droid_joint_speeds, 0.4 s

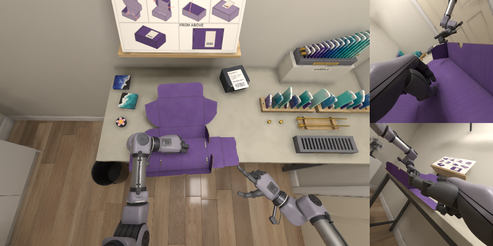R joints -36 41 95 150 -45 -123, 267 -266 869, 45 53 -72, 55 47 69, 12, tips 94 60 80, 30 143 98, 5 31 76, -11 38 59, -27 36 54. L joints 0 -10 96 52 -90 -85, 385 14 872, 4 -42 -91, -5 90 -42, 11, tips 16 -35 123, 22 -61 125, 5 -61 125, -11 -40 66, -27 -38 60. Torso joints 574. Base. Head 0 69. Camera 217 0 1662, 36 0 -93, 0 -100 0

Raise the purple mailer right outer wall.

[0.33, -0.58, -0.76, -0.29, -0.32, -0.42, 0.93, 0.006, 0.018, -0.031, -0.002, 0.003, -0.006, 0.000, 0.006, -0.012, 0.000, 0.000, 0.000, 0.000, 0.000, 0.000, 0.00, 0.00, 0.00, 0.00, 0.00, 0.00, 0.55, 0.000, -0.003, 0.001, 0.000, 0.000, 0.000, 0.000, 0.000, 0.000, 0.000, 0.000, 0.000, 0.000, 0.000, 0.000, 0.000, 0.000, 0.000, 0.000, 0.00, 0.00]
